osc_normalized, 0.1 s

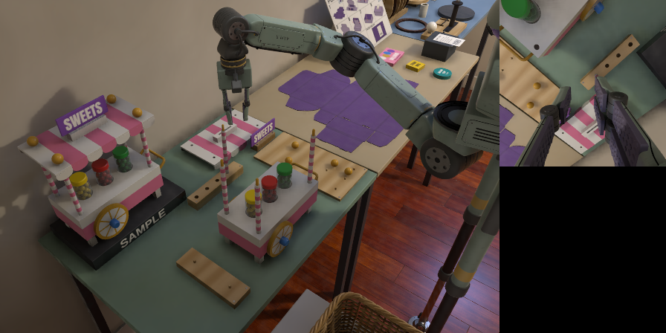R 757 142 273, -2 0 -100, 82 57 -1, 29. Base. Camera 237 963 936, 38 -65 -66, -87 -49 -3

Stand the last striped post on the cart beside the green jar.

[0.103, -0.013, -0.048, 0.000, 0.000, 0.000, 0.51, 0.000, 0.000, 0.000]
